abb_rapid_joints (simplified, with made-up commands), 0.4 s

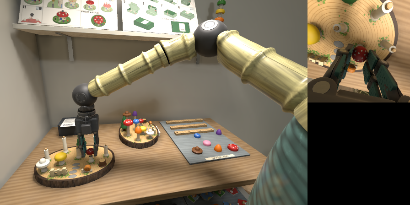R joints 118 -2 55 84 -53 -62 79, 725 220 94, 0 0 -100, -19 -98 0, 32. Torso joints 598. Base. Camera 99 239 480, 86 -42 -29, -42 -90 4
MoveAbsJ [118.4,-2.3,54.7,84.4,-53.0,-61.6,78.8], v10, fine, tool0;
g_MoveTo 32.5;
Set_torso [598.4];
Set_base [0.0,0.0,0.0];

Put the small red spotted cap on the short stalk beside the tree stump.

MoveAbsJ [118.0,-2.7,54.0,84.6,-53.3,-60.6,79.1], v30, fine, tool0;
g_MoveTo 0.0;
Set_base [-0.1,0.0,0.0];
